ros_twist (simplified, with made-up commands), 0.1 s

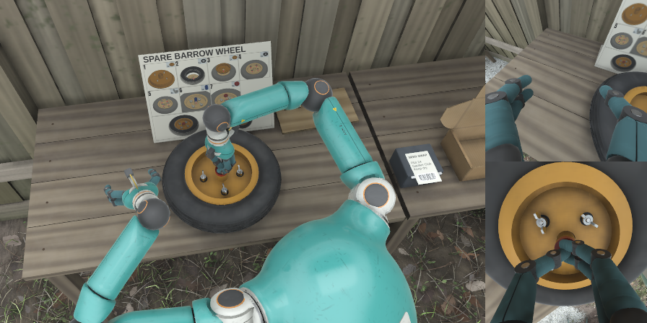R 472 -24 112, -2 -2 -100, -96 -27 2, 0, tips 0 -2 140, 12 -2 143, -12 1 143. L 542 229 200, 81 -11 -58, -14 -99 -1, 105, tips 0 62 145, 12 -60 147, -12 -60 147. Base. Camera -115 395 1246, 42 -36 -84, -64 -77 1

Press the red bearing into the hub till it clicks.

right_twist: {linear: {x: 0.000, y: 0.000, z: -0.026}, angular: {x: 0.00, y: 0.00, z: 0.00}}
right_gripper: {position: 0.000}
right_thumb: {thumb_x: 0.000, thumb_y: -0.011, thumb_z: -0.007}
right_index: {index_x: 0.000, index_y: 0.012, index_z: 0.002}
right_middle: {middle_x: 0.000, middle_y: 0.000, middle_z: 0.000}
left_twist: {linear: {x: 0.000, y: 0.000, z: 0.000}, angular: {x: 0.00, y: 0.00, z: 0.00}}
left_gripper: {position: 0.105}
left_thumb: {thumb_x: 0.000, thumb_y: 0.000, thumb_z: 0.000}
left_index: {index_x: 0.000, index_y: 0.000, index_z: 0.000}
left_middle: {middle_x: 0.000, middle_y: 0.000, middle_z: 0.000}
cmd_vel: {linear: {x: 0.000, y: 0.000}, angular: {z: 0.00}}
